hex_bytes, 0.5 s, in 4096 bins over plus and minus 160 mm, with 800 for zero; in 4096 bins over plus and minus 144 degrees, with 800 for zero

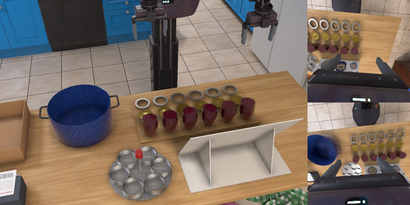R -34 691 1220, 0 100 0, 98 0 20, 110. L 412 739 1239, 0 100 0, 98 0 20, 110. Base. Camera 1115, -2 66 75, 100 3 0

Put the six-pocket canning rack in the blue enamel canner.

81A7F07FA8017FE8000008197F17F38017FE80000084E80E807
